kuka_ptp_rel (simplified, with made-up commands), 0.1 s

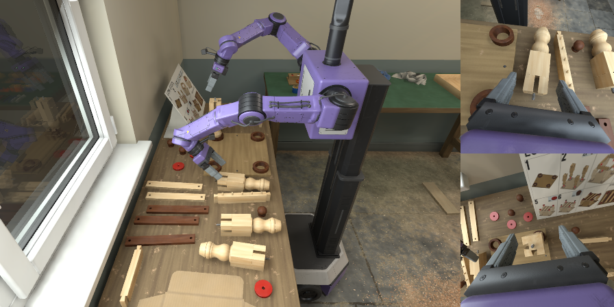R joints 131 55 55 114 67 79 35, 543 -232 305, 43 0 -90, -1 -100 -1, 84. L joints 96 2 27 49 18 -119 54, 479 159 96, -70 8 -71, 12 99 -1, 82. Torso joints 825. Base. Camera 411 1128 897, 2 -80 -60, -100 -2 0

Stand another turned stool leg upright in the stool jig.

L: PTP_REL {A1 -0.32, A2 -0.08, A3 -0.04, A4 -0.27, A5 -0.10, A6 0.12, A7 -0.13}
